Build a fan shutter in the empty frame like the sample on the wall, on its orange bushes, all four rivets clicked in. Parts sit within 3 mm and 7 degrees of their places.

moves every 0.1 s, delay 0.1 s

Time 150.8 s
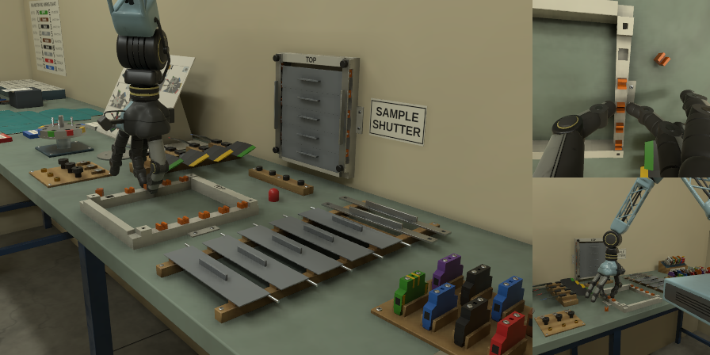C516 R434585520496600504437494578016t500479676i530607670m500518678r470608669e429419454

R500499500t500498500i500514489m500502500r500511492
R500494500t500496500i500511491m500505500r500508494
R499486500t500496500
R496475500500497500500
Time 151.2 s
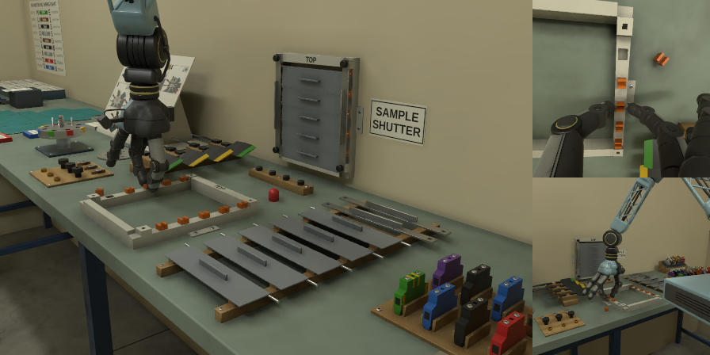C516 R435583520496600504437494578021t500477676i530622659m500521678r470623659e429418454

R492468500500492500500i500502499r500501499
R483472500500483500500r500501499
R473481500500474500500
R464491500500467500500
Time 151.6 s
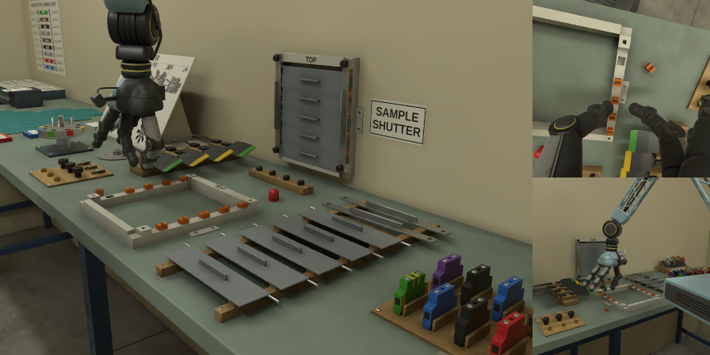C516 R428572520495600504422494562025t500475676i530625657m500523678r470624657e424412446

R461497500500463500500
R462501499500464500500
R467504500500469501500
R474509500500476501500
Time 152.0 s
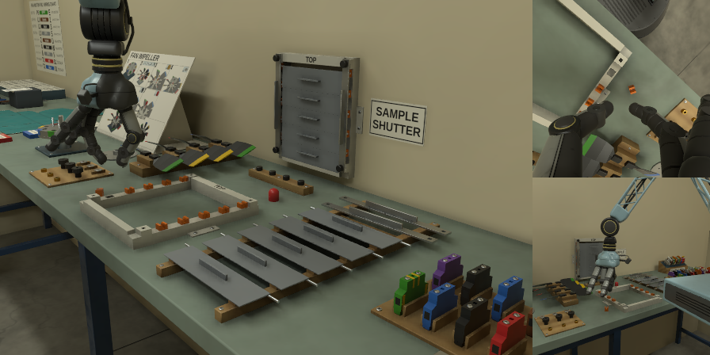C516 R414571520495600502403495522025t500475676i530625657m500523678r470625657e424412446

R483515500500484501500
R491518500500492500500
R497518500500497500500
R500512500
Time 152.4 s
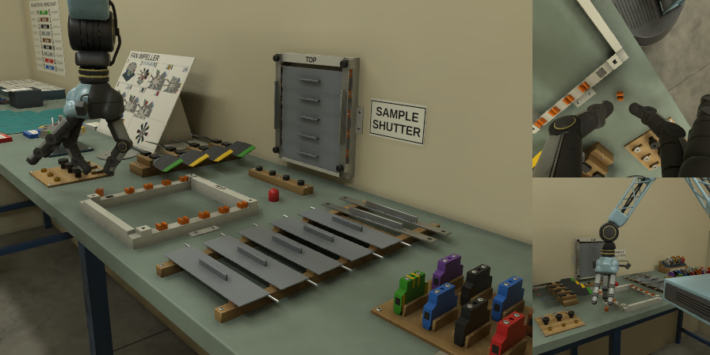C516 R408577520494600500400494502025t500475676i530625657m500523678r470625657e426415451

hold
R500501500
hold
hold
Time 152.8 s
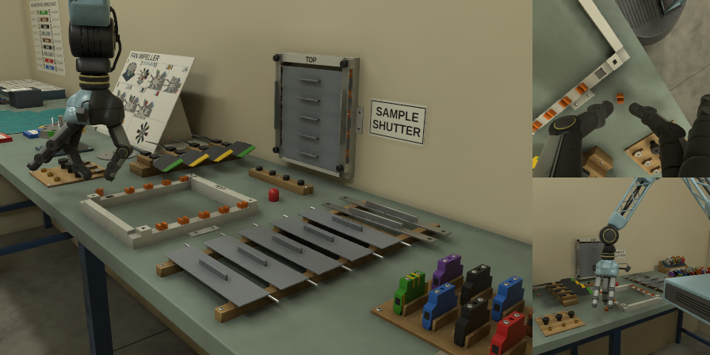C516 R408579520494600500400494502025t500475676i530625657m500523678r470625657e427417453

hold
R500504499500498500500t500501500m500499500
R499509499500496500500t500503499i500499501m500495498r500499501
R499516499500494500500t500501500i500500499m500499500r500500499
R499519500500492500500t500503499i500499501m500496499r500499501
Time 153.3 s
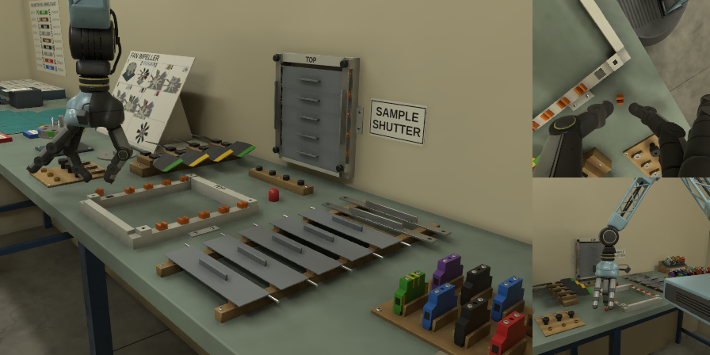C516 R408581520494600500400494500023t500475676i530625657m500522678r470625657e428418454

R499517499500493500500t500500501i500500499m500501501r500501499
R500512500500496500500t500504501m500497501
R500505500500498500500m500497501
Rt500505500m500495500
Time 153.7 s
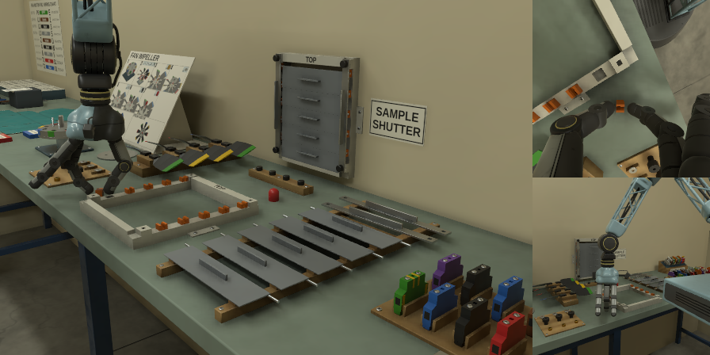C516 R408588520494600499401494491020t500477676i530621660m500521678r470625657e430422459

Rt500506500m500494500
Rt500504499i500505496m500495499r500499501
Rt500507497i500502498m500489496r500494505
R500500499t500511495i500497502m500483492r500493506
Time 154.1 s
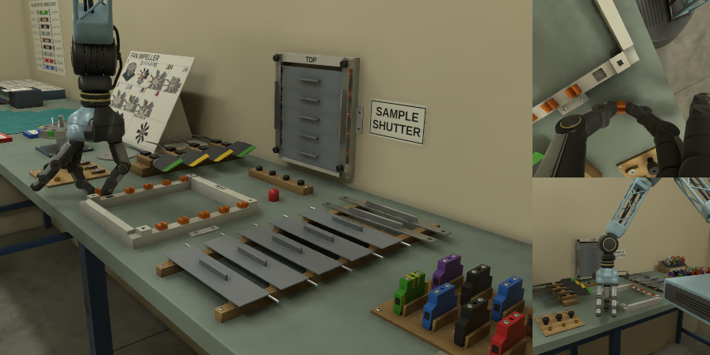C516 R408588520494600499401494490010t500482676i530620661m500516679r470625657e430422459

Ri500493505m500483492r500492506
Rt500511496i500494505m500483493r500492506
Ri500497502r500492506
Ri500499501r500492505
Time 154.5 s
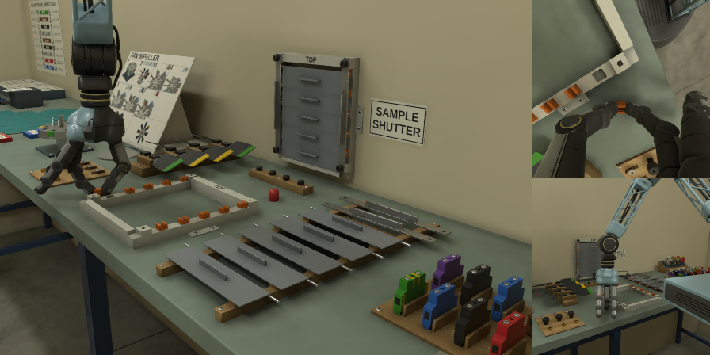C516 R408588520494600499401494490008t500483675i530610669m500514677r470615665e430422459

R500499500r500492505
R500493500i500497502r500492505
R500484500i500498501r500492505
R501474498500504500500r500492505
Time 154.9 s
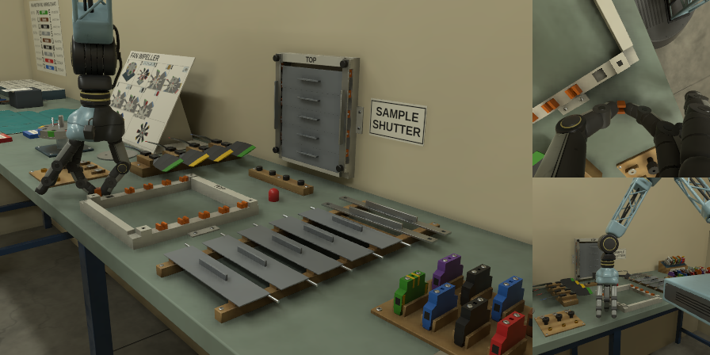C516 R408587520494600499401494490008t500483675i530609670m500515678r470606670e430422458

R503469495500509500500i500498501r500492504
R506475491500519500500i500496502
R509485486500528500500
R512495483500536500500i500496502r500498501
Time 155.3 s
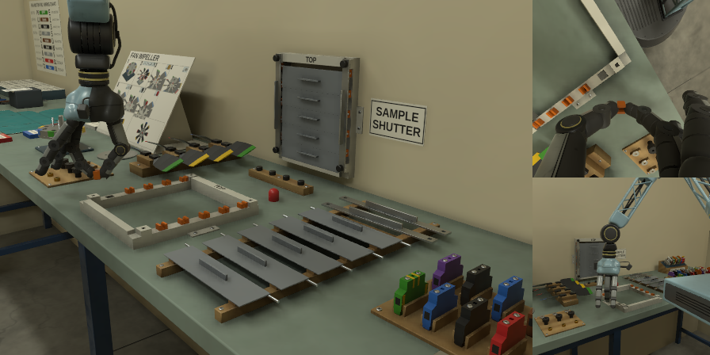C516 R409576518494600500400494503008t500483675i530606671m500515678r470597675e426415450

R514498481500540500500i500495502
R513501481500539500500
R512502483500535500500i500495502r500499500
R510505486500528500500i500495502
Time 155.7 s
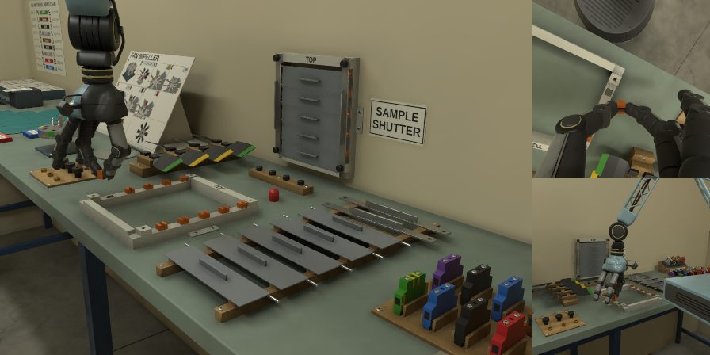C516 R414575511495600504416494554008t500483675i530599674m500515678r470595676e419409445

R507507490500520500500
R504513494500512500500
R502517498
R500513500
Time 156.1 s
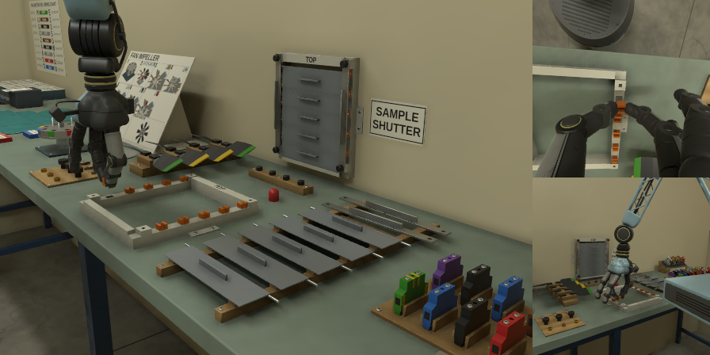C516 R417579506496600505437493578008t500483675i530595676m500515678r470594676e417410448

R500506500
R500500499500500500500
hold
hold
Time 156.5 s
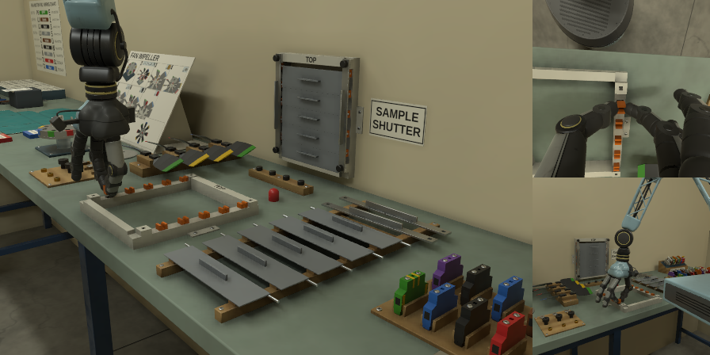C516 R417582506496600505437494578008t500483675i530595676m500515678r470594676e417410449

R500500500
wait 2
R500501500
R500502499
R501504499
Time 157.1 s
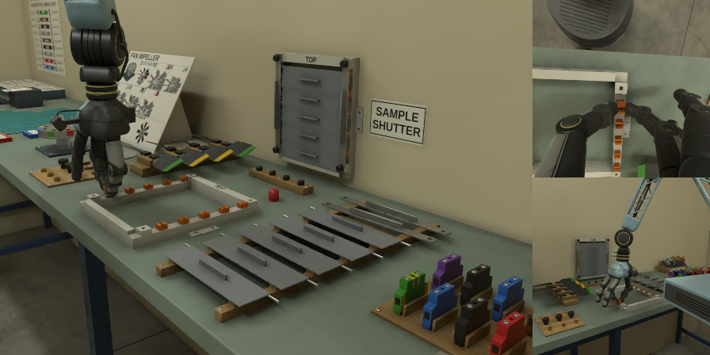C516 R417582506496600505437494578008t500483675i530595676m500515678r470594676e418410449

R502505500
R502505501
R501505501
hold
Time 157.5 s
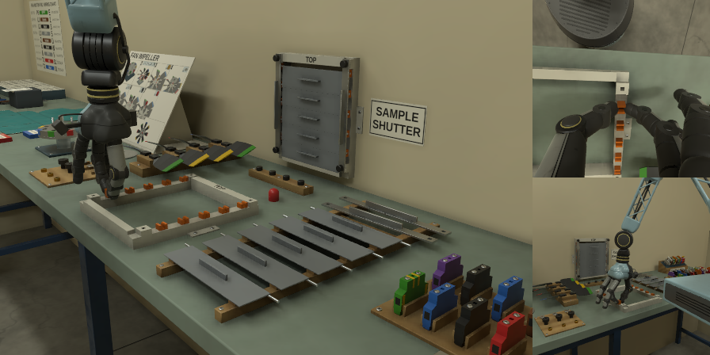C516 R418584506496600505437494578008t500483675i530595676m500515678r470594676e419412451

R499501500
hold
R500500500
hold
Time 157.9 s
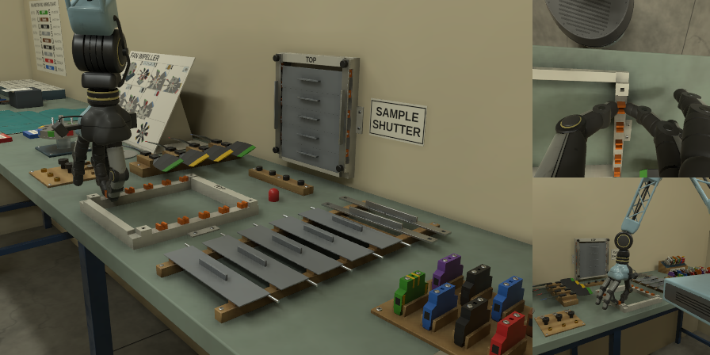C516 R418585506496600505437494578008t500483675i530595676m500515678r470594676e419412452

hold
Rt500508497m500487495
Rt500503499m500495498
Rt500499500m500501500
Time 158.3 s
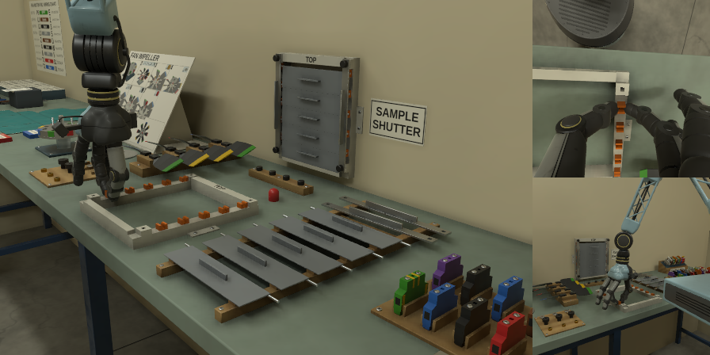C516 R418585506496600505437494578008t500483675i530595676m500515678r470594676e419412452

hold
Rt500499500
Rt500499500m500500499
Rt500498500m500501500
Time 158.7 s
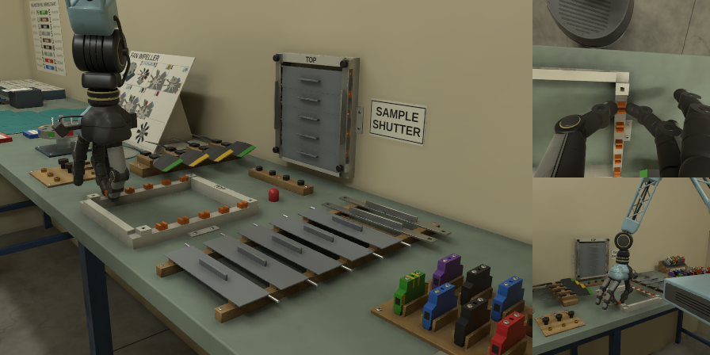C516 R418585506496600505437494578012t500481676i530595676m500517678r470594676e419412452

Rm500502500
hold
Ri500510495r500510495
Rt500499500i500517491r500517491
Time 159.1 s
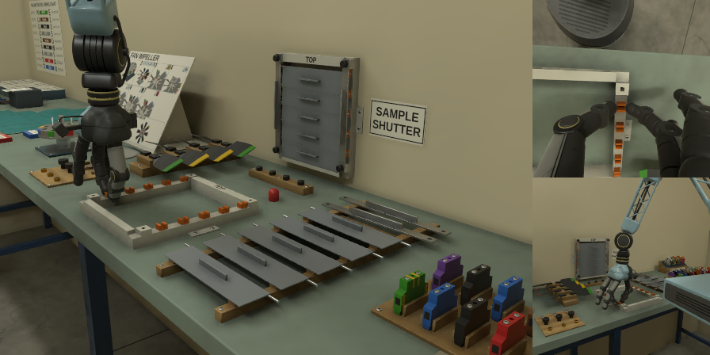C516 R418585506496600505437494578014t500480676i530595676m500518678r470594676e419412452

Ri500517490r500517491
Ri500516489r500516489
R500499500t500498500i500513490m500502500r500514489
R500493500t500495500i500510493m500505500r500511491
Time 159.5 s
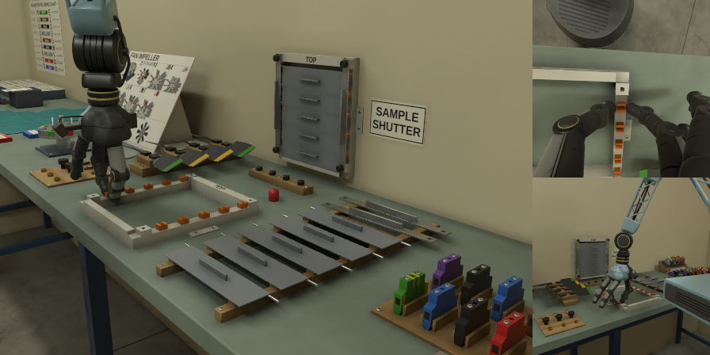C516 R418585506496600505437494578016t500479676i530613666m500519678r470613666e419412452

R500486500i500506495
R500474499i500503497
R500467499r500502499
R500467500i500505496
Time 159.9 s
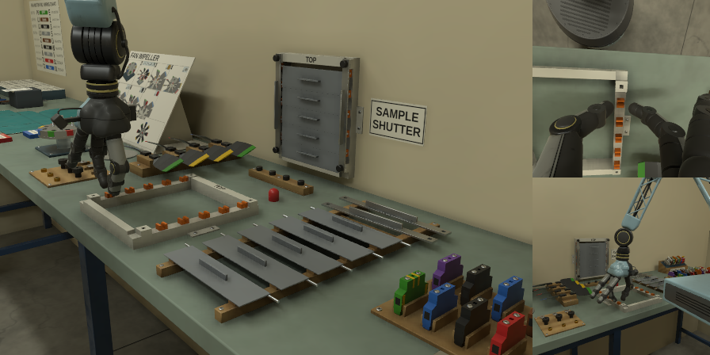C516 R418579506496600505437494578024t500475676i530621660m500523678r470623658e417409447

R499476500499500500500i500505496
R500487501
R500495500
hold
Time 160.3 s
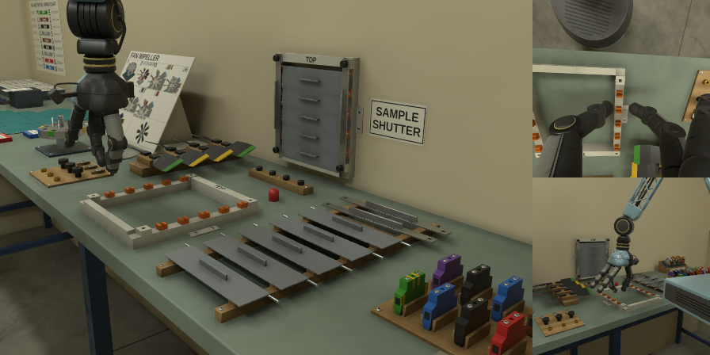C516 R418569506497600504437494578025t500474676i530624658m500523678r470625657e412404439

hold
hold
hold
Rt500490503m500510503
Rt500469507m500531506
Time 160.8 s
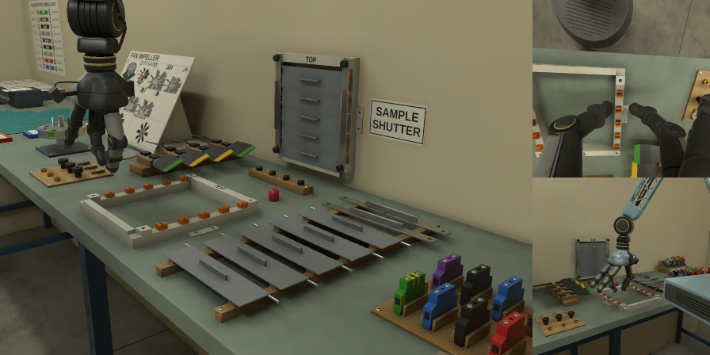C516 R418569506496600504437494578026t500474676i530624657m500524678r470625657e412404439

Rt500448504m500553503
Rt500443497m500554497
Rm500538494
Rt500477494
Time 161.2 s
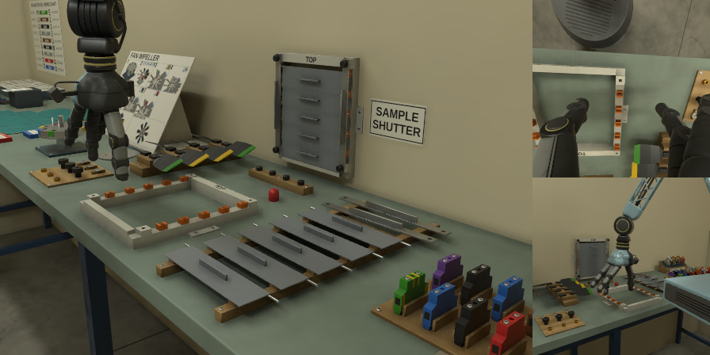C516 R418569506496600504437494578133t500422681i530624657m500579682r470625657e412404439

Rt500489496
Rt500495498
R501499499t500500499m500499500
R504499495500498500500t500505500m500495500
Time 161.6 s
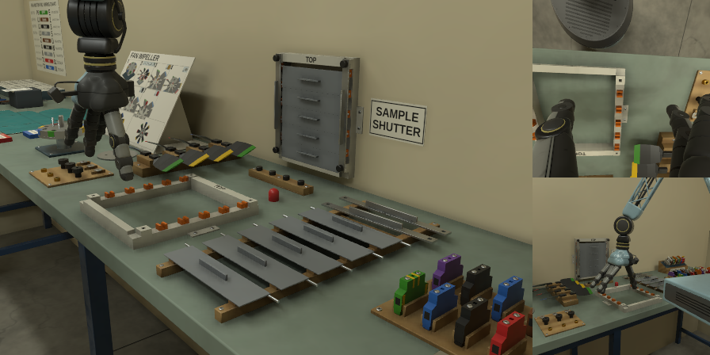C516 R418569506496600504437494578152t500408676i530624657m500590678r470625657e412404439

R507499489500495500500t500508500m500492500
R512499483500491500500t500510499m500490499
R515498479500489500500t500510499m500490499
R516498477500488500500t500509499m500490499
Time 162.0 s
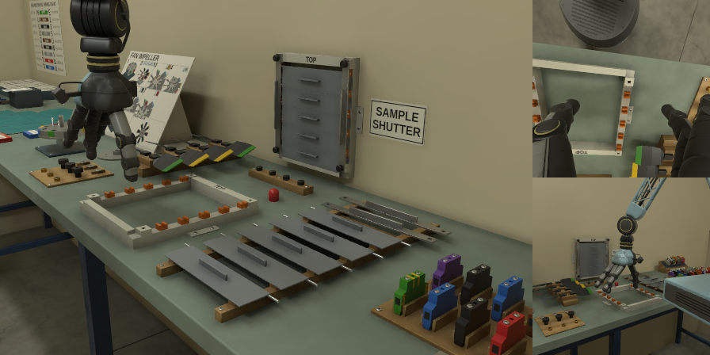C516 R421568501496600504431494572138t500418676i530624657m500579679r470625657e414404436

R516499476500488500500t500507500m500490500
R516499476500488500500t500506500m500490500
R516498477500489500500t500506500m500489500
R516498477500489500500t500507500m500489500
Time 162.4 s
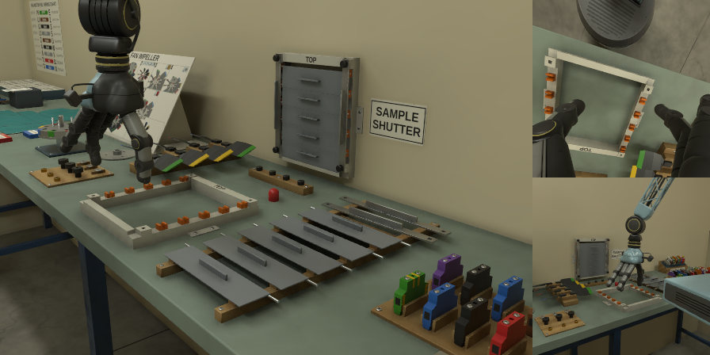C516 R429568491495600504418494557114t500427676i530624657m500565678r470625657e417402426

R516499477500488500500t500508500m500489500
R516499477500488500500t500508499m500489500
R516498477499489500500t500508499m500488500
R516498477499489500500t500509500m500488496
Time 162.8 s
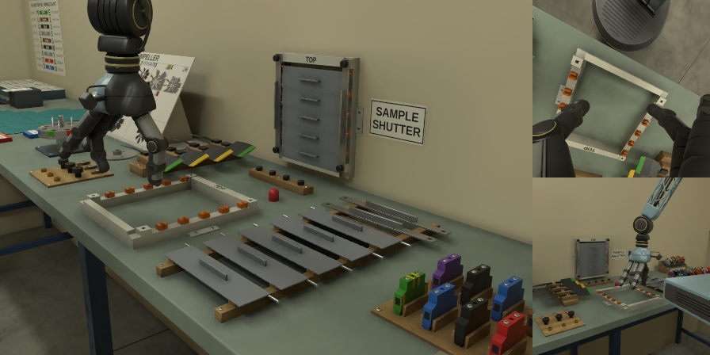C516 R434567483494600503411494544095t500435676i530624657m500553678r470625657e418402420

R516499477500488500500t500509500m500488490
R516500476500488500500t500510500m500489486
R516500476500489499500t500509500m500490486
R516500477500489499500t500509498m500491491
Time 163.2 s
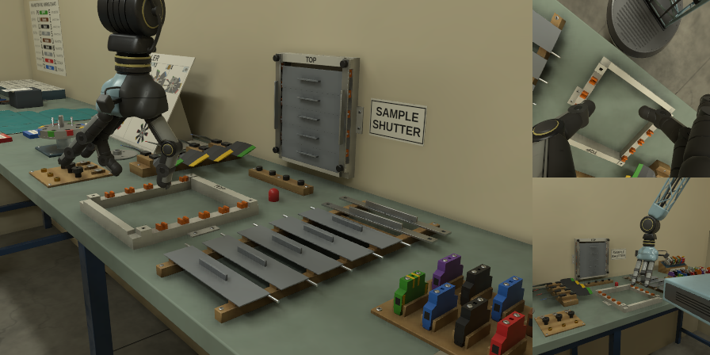C516 R442567472494600502404494527066t500446676i530624657m500535664r470625657e420402412

R516500477500488500500t500510493m500490496
R516500477499488500500t500511488m500490499
R516501477499489500500t500511485m500489500
R515501477500489500500t500510488m500495500
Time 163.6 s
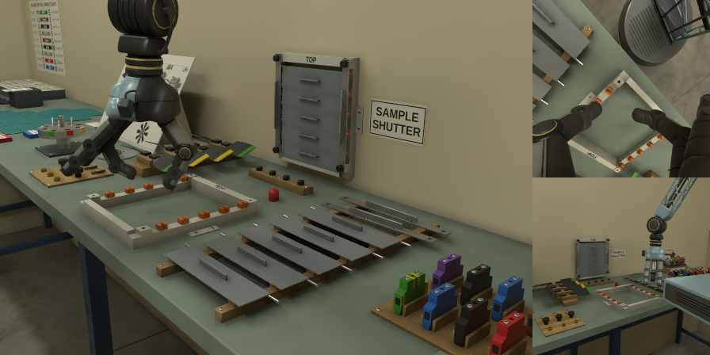C516 R447567464494600501401494512043t500458667i530624657m500525660r470625657e421402406

R516501477500488500500t500509493m500495500
R516502476500488500500t500508497
R516502477499489499500t500506500
R516502477499489499500t500505501
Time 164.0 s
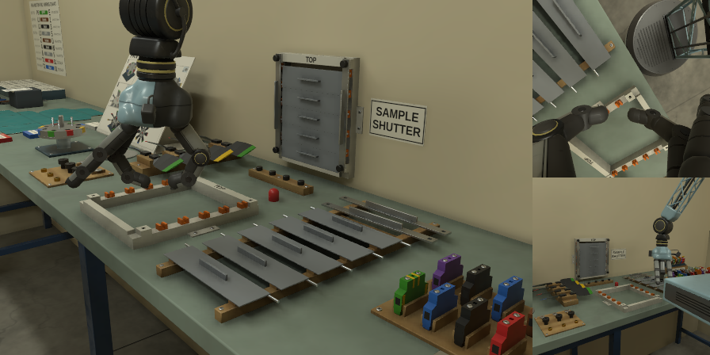C516 R454568454493600500400493496027t500469657i530624657m500519660r470625657e424403400

R516502477500488500500t500506501
R516503477500488500500t500505500
R516503477500489500500t500505500
R515503478499489499500t500502500
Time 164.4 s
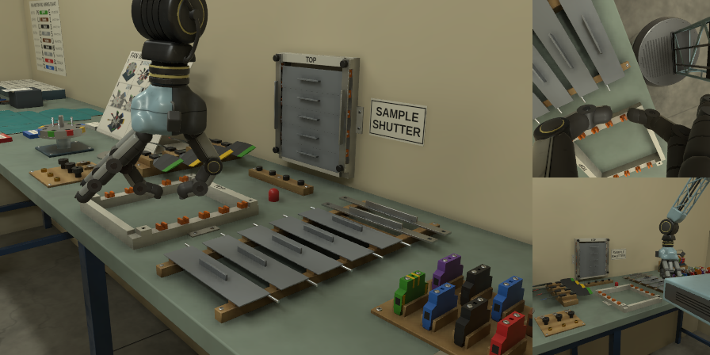C516 R460569445494600499402494479020t500475658i530624657m500519660r470625657e426404393

R516503477499489499500t500501499i500499500m500496499r500499501
R516503477500488500500t500501500i500500499m500499500r500500499
R516504477500488500500t500501500i500501499r500500499
R516504477500489500500t500503500m500502500
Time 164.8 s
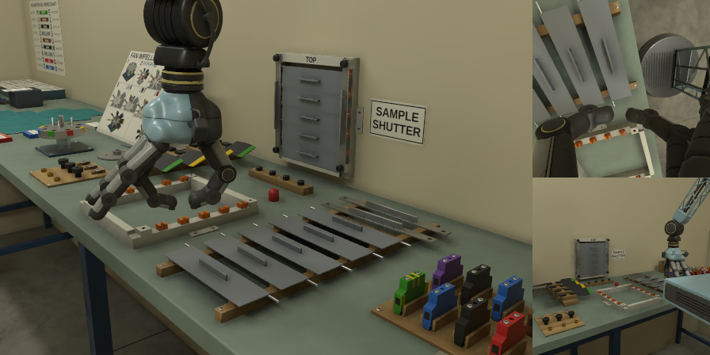C516 R467570436494600498407494463017t500477658i530623657m500517660r470623658e428406386

R515504477499489500500r500503497
R516504477499489500500t500502500r500503497
R516505477500489499500r500503497
R514508479500489499500e510512475
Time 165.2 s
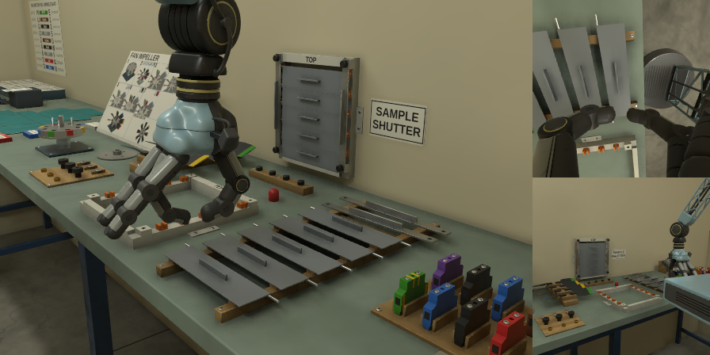C516 R474572426494600497414494449016t500479658i530625657m500519660r470620661e431409379

R512512482500491500500r500503497e515518470
R510516487500493500500r500503497e519520474
R507518492r500503497e518517485
R502519496499498499500r500503497e516512496
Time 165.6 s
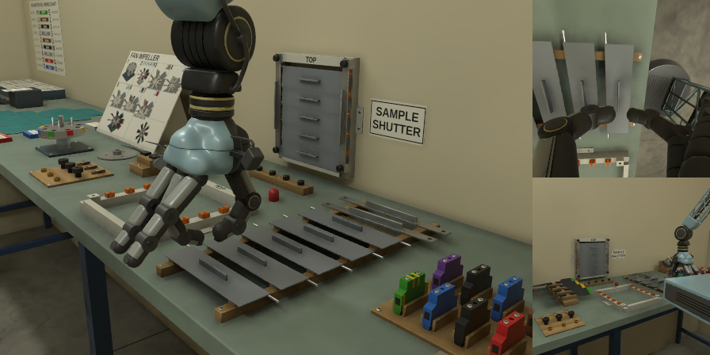C516 R479578420495600497422494438016t500479658i530625657m500519660r470617664e439417366

R501518499
R500512500r500505496
Rr500506495
hold
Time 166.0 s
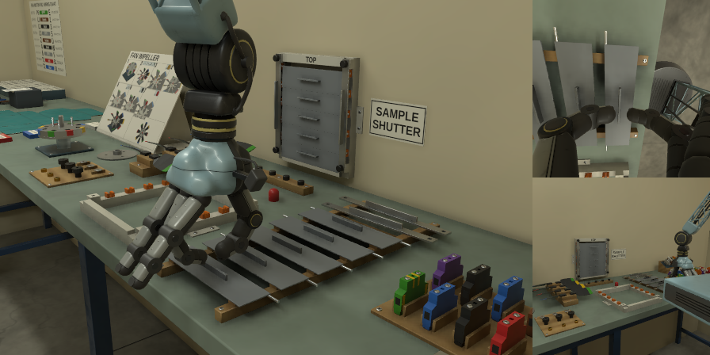C516 R479583419495600496422494438016t500479658i530625657m500519660r470617664e443420367

R500500500r500505496
Rr500505496
Rr500505496
Rr500503497
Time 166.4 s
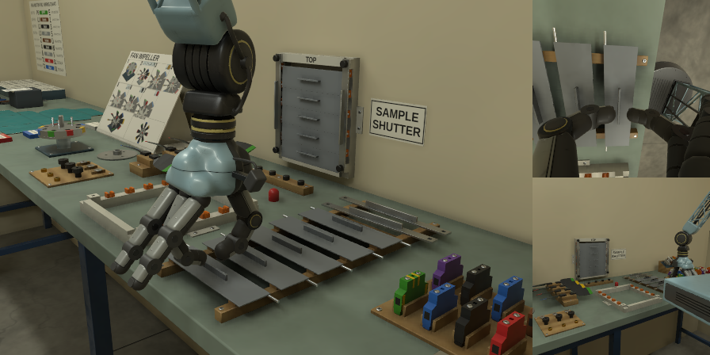C516 R479583419495600496422494438016t500479658i530625657m500519660r470622659e443420367

hold
hold
R500505500
R500510501500499500500t500502500m500499501
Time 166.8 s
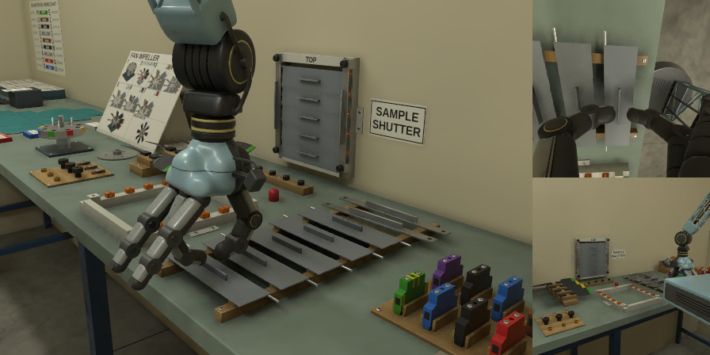C516 R479584419495600496422494438016t500479658i530625657m500519660r470624657e443420367

R500512501t500505500m500496501
R500510501m500495500
Rt500504500m500495500
R500502500t500504500m500495500
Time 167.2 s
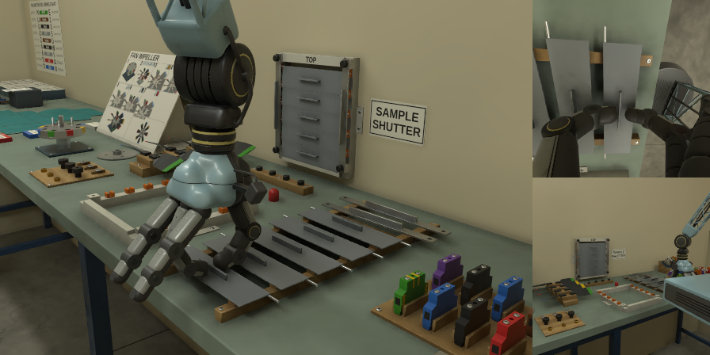C516 R479587419495600496423494437008t500483658i530625657m500515660r470624657e446422368

Rm500495500
Rt500503501m500495500
Rt500503500m500499499
Rt500499500m500499499
Rt500500499i500498502m500496497r500498502
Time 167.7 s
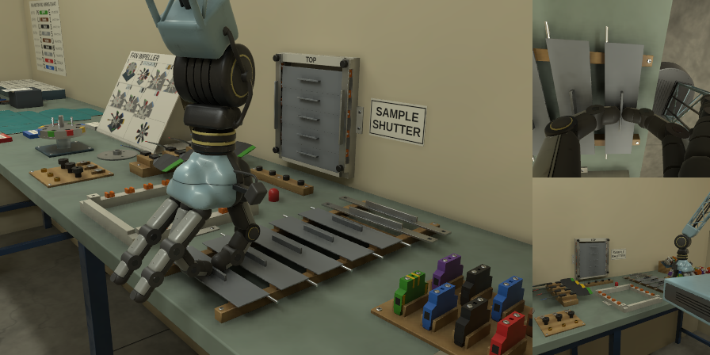C516 R479587419496600496422494437001t500487658i530625657m500511661r470624657e446422368

Rt500501498i500493506m500492496r500493506
Rt500503499i500493506m500491496r500493506
Rt500503499i500492506r500492506
Ri500492506m500493497r500492506
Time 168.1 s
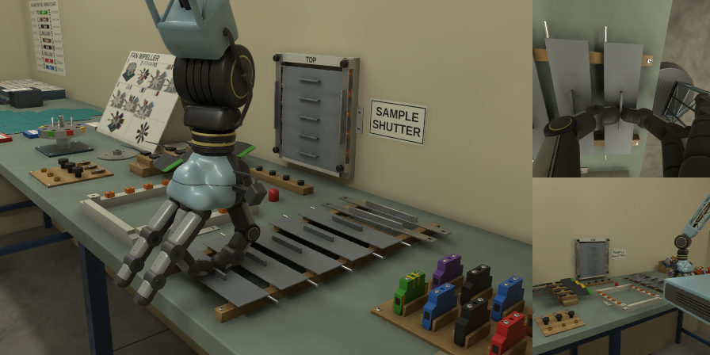C516 R479588419495600496422494437000t500487657i530619662m500509660r470618662e446422368

Ri500492506r500492506
R500499500i500492505m500494497r500492505
R500493501i500492505m500495497r500492505
R499485502t500502499i500492505r500492505
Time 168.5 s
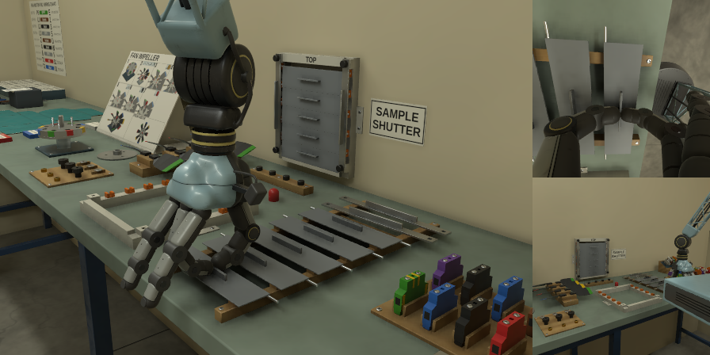C516 R479587419495600496422494437000t500486657i530609669m500509660r470608669e446422368

R494473507i500492505m500496498r500492505
R488467515500500501500i500493504
R477472529499500502500i500496502r500497501
R467482542i500499500r500500499
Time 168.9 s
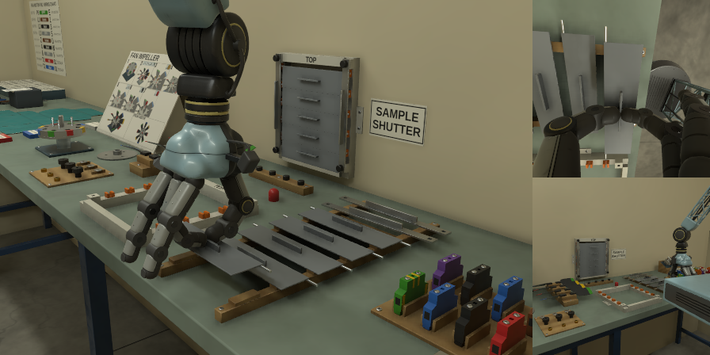C516 R476576423495600496422494437000t500486657i530600674m500509660r470600674e439416369

R460491551498500503500r500501499
R458493554
R457497555499500503500i500501499m500497498
R457499555499500502500i500501499e512502535
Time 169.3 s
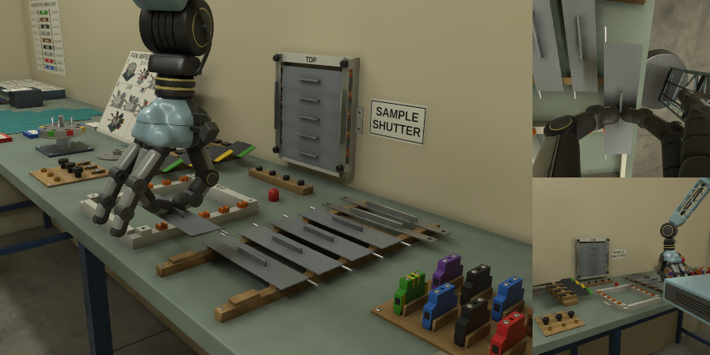C516 R460572443493600493422490438000t500486657i530600674m500509660r470601673e437412382

R458502554499500502500i500502499r500501500e517507533
R460504552500500502500e517509535
R461505549500500502500e514509539
R462506548500500502500e512509542
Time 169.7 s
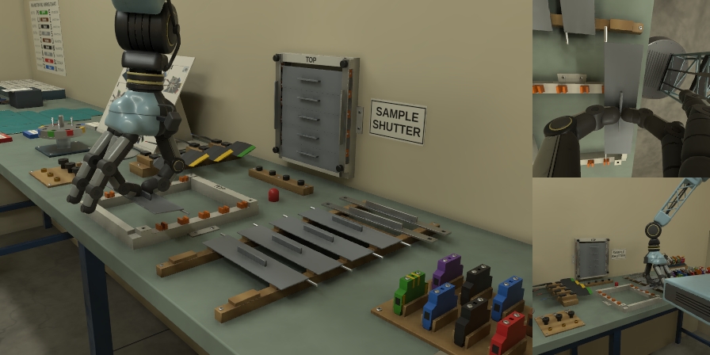C516 R441573467490599491423487438000t500486657i530602673m500509660r470602673e443414402

R469509541
R477513531r500501499
R486518517
R494520507
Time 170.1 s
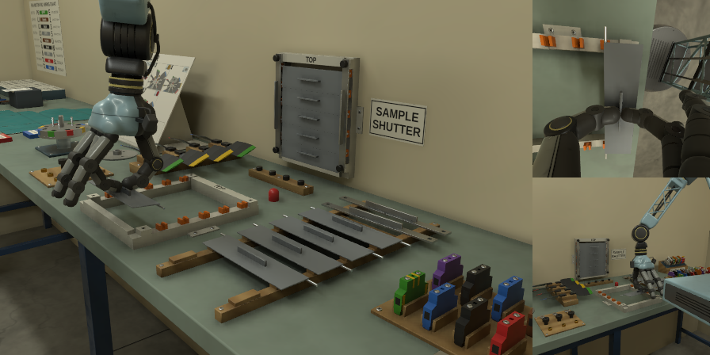C516 R430579480489599491423486438000t500486657i530602673m500509660r470602673e447418416

R499515502
R500507500
hold
hold
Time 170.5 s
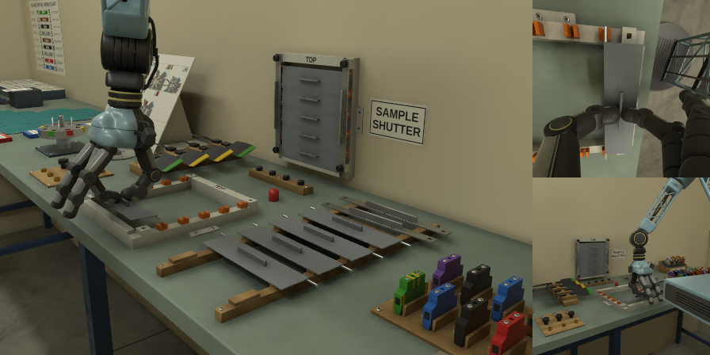C516 R430583481489599491423486438000t500486657i530602673m500509660r470603672e449421419

hold
hold
hold
R501502500500499500500
R502503500
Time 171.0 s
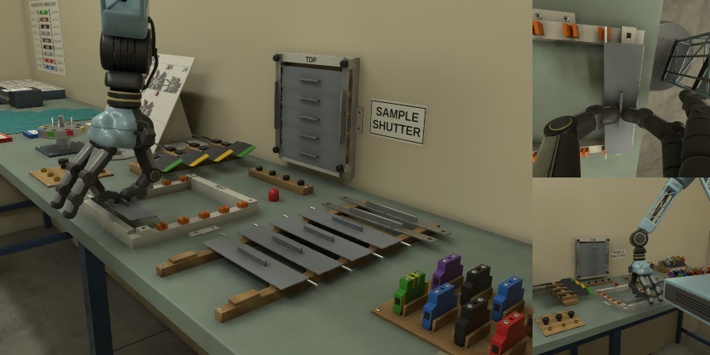C516 R430583481489599492423486438000t500486657i530602673m500509660r470603672e449421419

hold
R501501500
R500502500
R500504500
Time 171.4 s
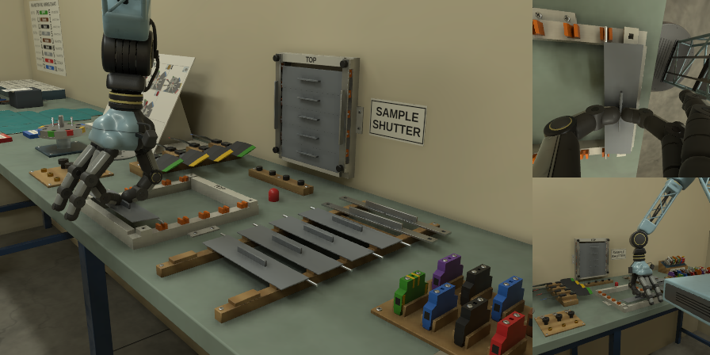C516 R430584481489599491423486437000t500486657i530602673m500509660r470603672e450421420

R500505500
R500505500m500497499
R500504500t500501500m500499500
Rt500499500m500501500
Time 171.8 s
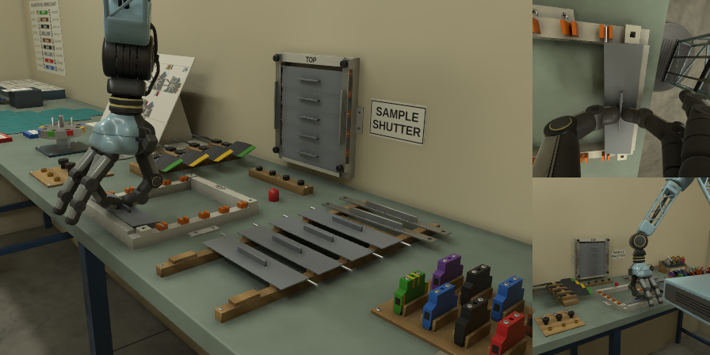C516 R430586481489599492423486437000t500486657i530602673m500509660r470603672e451422421

R500501500
R500500500500499500500t500499500
Rt500498500m500501500
Rt500496500m500503500
